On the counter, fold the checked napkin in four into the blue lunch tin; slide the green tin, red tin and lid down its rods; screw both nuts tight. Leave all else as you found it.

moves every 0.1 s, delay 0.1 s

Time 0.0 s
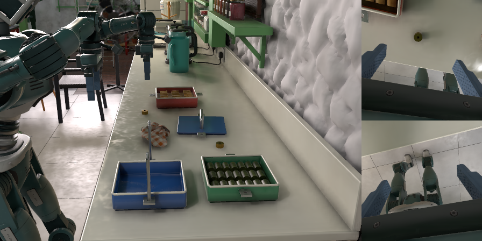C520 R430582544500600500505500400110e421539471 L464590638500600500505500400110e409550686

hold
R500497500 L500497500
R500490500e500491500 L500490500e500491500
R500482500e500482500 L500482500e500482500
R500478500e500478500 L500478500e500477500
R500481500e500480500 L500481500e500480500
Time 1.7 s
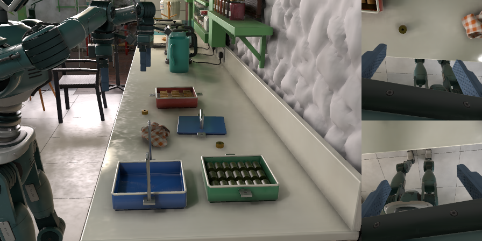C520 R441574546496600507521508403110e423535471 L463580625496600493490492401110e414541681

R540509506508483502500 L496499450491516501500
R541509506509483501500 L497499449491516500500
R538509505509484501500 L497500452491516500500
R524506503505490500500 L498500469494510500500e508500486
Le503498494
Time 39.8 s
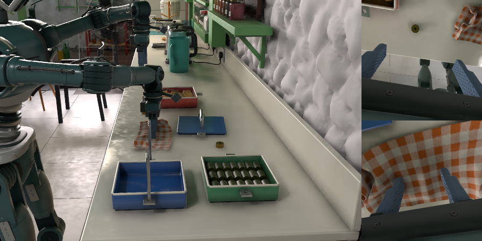C520 R474628576499600499498499400060e441560511 L460579634500600501498501400110e409538686

hold
hold
R500502500499500500490
R500502500499500500490
R499503500499500500490
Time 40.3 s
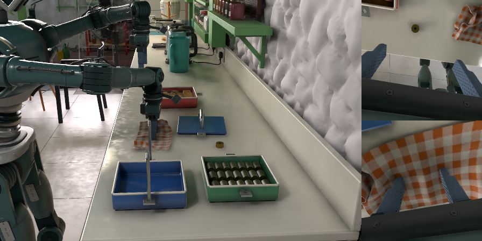C520 R474629577500600499498499400054e441561511 L460579634500600501498501400110e409538686

R499502499499500500490
R499502498499500500490
R500502498499500501490
R500502499500500501490
R500502499500500500490
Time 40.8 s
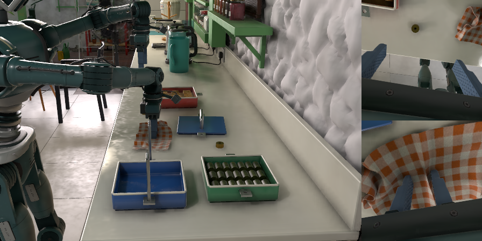C520 R474629577500600499498499400029e441561511 L460579634500600501498501400110e409538686

R500502499499500500490
R500502499499500500490
R500502499499500500490
R499502499500500500494
R499502500500500500495
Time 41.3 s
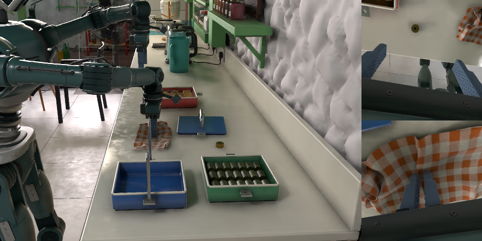C520 R474629577500600499498499400007e441561511 L460579634500600501498501400110e409538686

hold
hold
hold
R500504499499501501490
hold
R500504499500500500500
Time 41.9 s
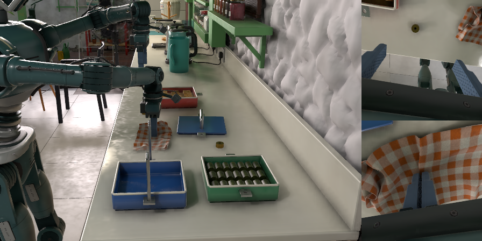C520 R474629577500600499498499400003e441561511 L460579634500600501498501400110e409538686

hold
hold
hold
R500491499
R500476499
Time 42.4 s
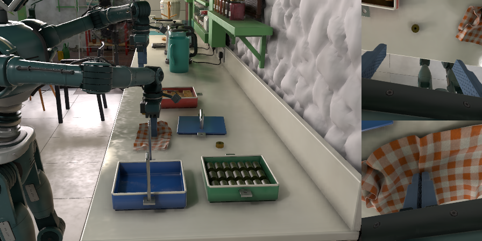C520 R474629577500600499498499400003e441561511 L460579634500600501498501400110e409538686

R500463500e500476497
R500456501e500475499
R500452501500501501500e499475500
R498454499500503501500
R495457495500507500500
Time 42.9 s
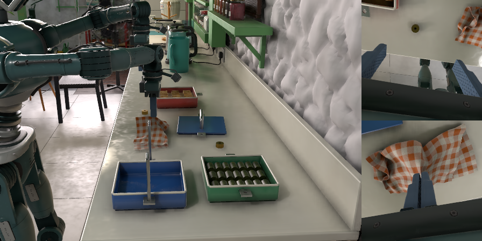C520 R474608577500600499497499400002e441550510 L460580634500600501498501400110e409538686

R490462490500511500500
R485470484500517500500
R481477480500523500500
R477483476500528500500
R475487474500530500500
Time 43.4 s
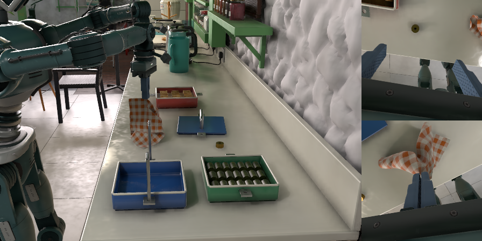C520 R466591569500600499468499405002e438541502 L460579634500600501498501400110e409538686

R475490473500531500500
R475493474500532501500
R476496475500532501500
R477498476499531500500e486492473
R476499475499531500500e484492472
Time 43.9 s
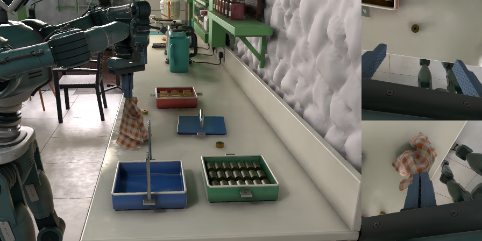C520 R453587555500600499422500437001e432537486 L460579634500600501498501400110e409538686

R475499474500532500500e483495472
R474499472500532500500e481498471
R472499470500531500500e478498471
R470499469500531501500e474499468
R470499470500530501500
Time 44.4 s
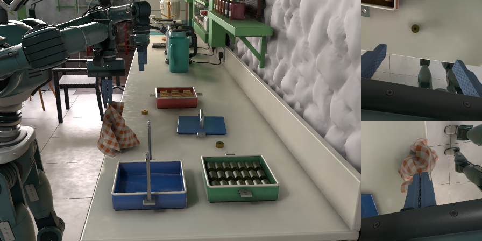C520 R440587541500600499401500489001e422534470 L460580634500600501498501400110e409538686

R481500480500519500500
R493500493499507500500
R500500500
hold
hold
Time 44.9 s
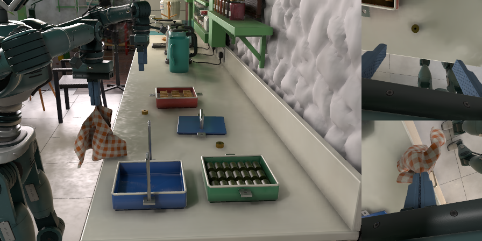C520 R433587534500600499401500512001e415535462 L460580634500600501498501400110e409538686

hold
hold
hold
hold
B500499500
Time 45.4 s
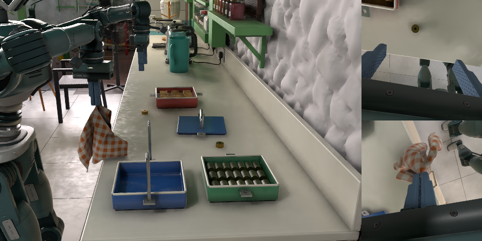C520 R433587534500600498401500512001e415535462 L460579634500600501498501400110e409538686

B500496501
B500492503
B499488504
B499483506
B499479507
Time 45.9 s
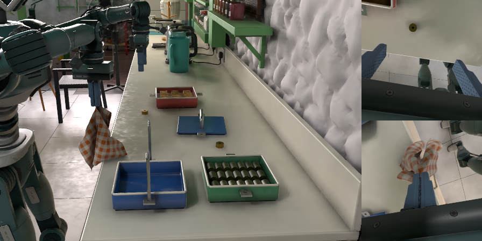C520 R433587531500600498401500511001e416535460 L460580631500600501499501400110e408538683

B499476508
B499473509
B499469510
B499467511
B499465512
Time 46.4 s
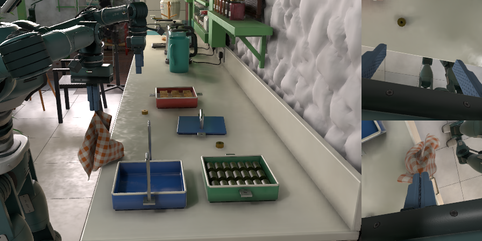C520 R435587520500600498400500508001e420535448 L458580621500600501502501400110e405538672

B499463512
B499461513
B499461513
B499461513
B499461513
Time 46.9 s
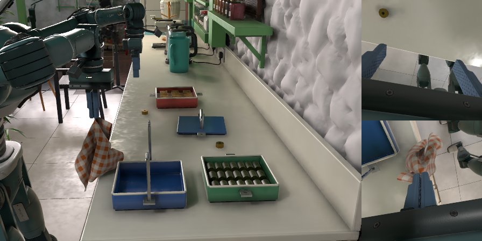C520 R438587504500600498400500503001e426535432 L457579606500600501507501400110e401538655

B499462513
B499463512
B498464511
B498466511
B499468511
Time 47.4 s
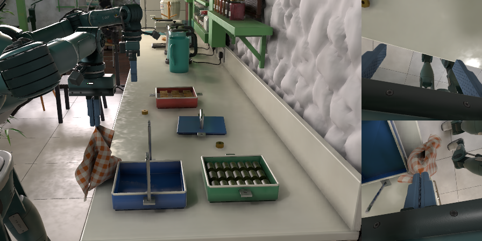C520 R442587488500600498400500499001e433535416 L456580591500600501511501401110e398538637

R500500500 B500472510
B499475508
B499479507
B499482506
B500486505
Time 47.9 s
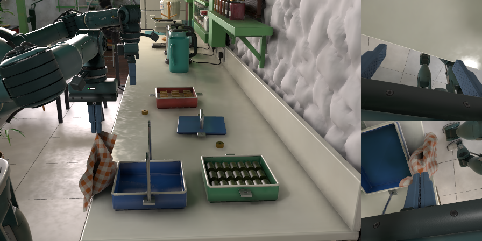C520 R445587478500600499400500496001e438535404 L455579581500600501514501401110e396538624

B500491503
B500495501
hold
hold
hold
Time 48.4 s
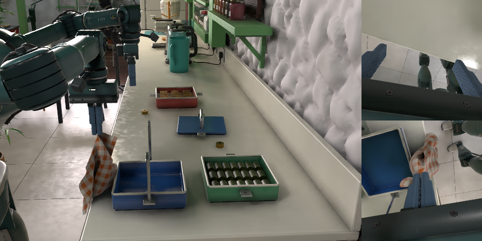C520 R446587475500600499400500495001e440535401 L456579578500600501515501401110e396538620

hold
hold
hold
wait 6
R500483502501498500500
R499467504501496500500
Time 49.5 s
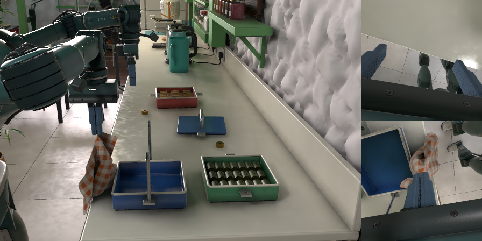C520 R446586475500600498400500495001e440535401 L456579578500600501515501401110e396538620

R499460507501494500500 L499500503
R499463510501492500500 L498500507
R499466517501488500500 L497500514
R499470524500483500500e508482526 L496499521
R499475531500478500500e510482532 L494499529
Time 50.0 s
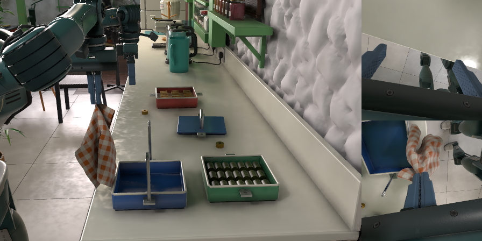C520 R445567481500600501402500479001e441528405 L455579582500600501515501401110e394539622

R499479537500475500500 L493499534
R499484540500473500500 L493500530
R499490542500472500500 L495500523
R500495543500471500500 L498500514
R499499544501471500500 L499500507
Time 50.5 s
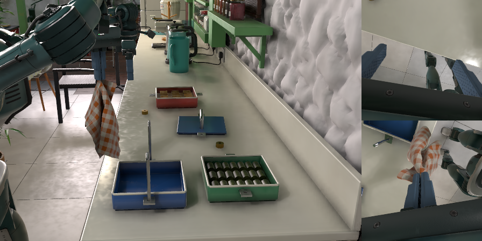C520 R445558501500600500423500436001e447521425 L452579596500600501515501401110e386541627

R499501545501470500500
R499502545501470500500e503501544
R500503543500472499500
R500506541500474499500
R500509539501476500500
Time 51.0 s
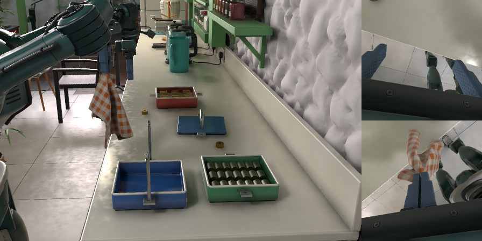C520 R444559524500600500466500406001e450522449 L451579597500600501515501401110e385541627

R501511536501479500500
R502513533501481499500
R503517529500484499500
R507521522500488500500
R511525515501492500500
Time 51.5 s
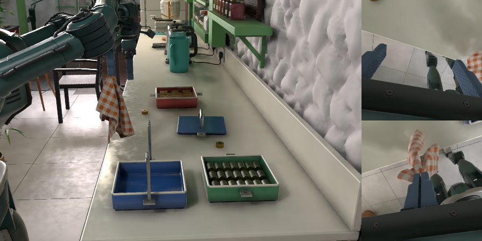C520 R445566542500600500500500400001e449526467 L451579597500600501515501401110e385541627

R516529508 L500500498500501500500
R520531503500499499500 L500500496499502500500
R523531501 L500500493498505500500
R525530501 L499500489497507501500
R527529501 L499500485496509501500
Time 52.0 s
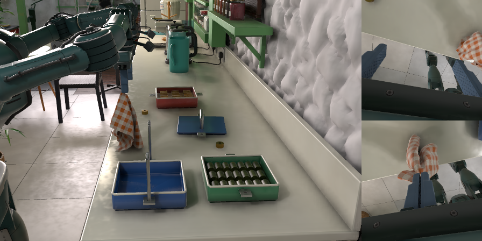C520 R455581545500600500505500400001e451535471 L451579595500600499510499401110e386541627

R529528501 L499501483495510501500
R529529501 L499501483495511501500
R529528502501500499500 L499500483495511501500
R529527501501500498500 L499500483495511501500
R528526501502499498500 L499501484495510501500e504499498
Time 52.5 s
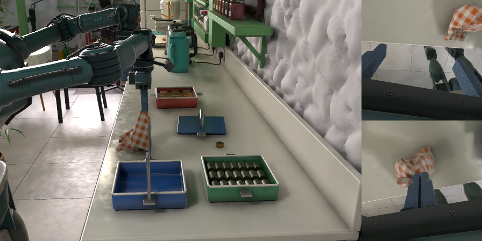C520 R470596546500600501505501400001e452544472 L451579587497600491491491401110e388542626

R528525501502499497500 L499501484495510501500e504499498
R529524502503500496500 L499500484496510500500e506500497
R529524502504500495500 L499500484496510500500e506501497
R530523501504500495500 L499500485496509501500
R529522501504500495500 L499500485495509501500
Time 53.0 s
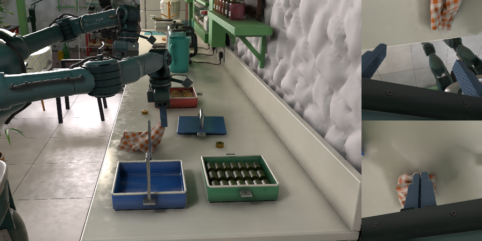C520 R485610547506600506506506400001e452552475 L450579578494599484473483405110e391542624

R529522501504500495500 L499500485495510501500
R529522502504500494500 L499500486496510501500
R528521501504500495500 L498501487496509501500
R517513501503500497500 L499501491
R506504501501500498500
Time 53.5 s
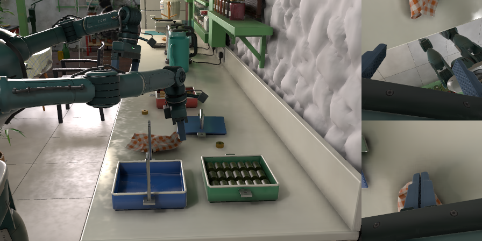C520 R500621547514598513506512401001e451559478 L449580571489597478458475412110e394543623

hold
R500499500
hold
L500503499500500500460
L502518495503498499460
